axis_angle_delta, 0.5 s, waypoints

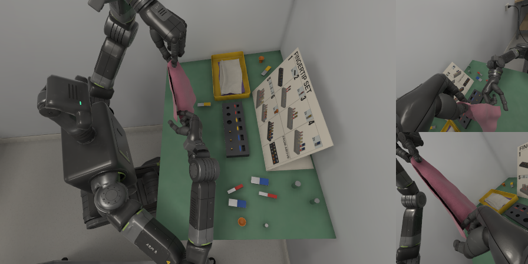R 344 -59 281, -55 81 -19, 83 56 0, 12, tips 15 28 125, 16 66 126, 6 44 74, -10 40 66, -21 39 60. L 405 -20 477, -11 -8 -99, -63 78 1, 0, tips 13 -38 125, 17 -52 126, 6 -45 63, -10 -43 56, -22 -42 51. Base. Camera 366 -441 846, 5 46 -89, 92 -38 -14

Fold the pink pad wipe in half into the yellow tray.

right position: 0.2 0.1 0.0; gripper: 0.2; thumb: 0.0 0.6 0.0; index: 0.0 -0.8 0.0; middle: 0.0 0.0 0.0; ring: 0.0 0.0 0.0; little: 0.0 0.0 -0.1
left position: 0.0 0.0 0.0; gripper: 0.0; thumb: 0.3 -1.8 -0.6; index: 0.3 1.7 -0.7; middle: 0.0 0.0 0.0; ring: 0.0 0.0 0.0; little: 0.0 0.0 0.0
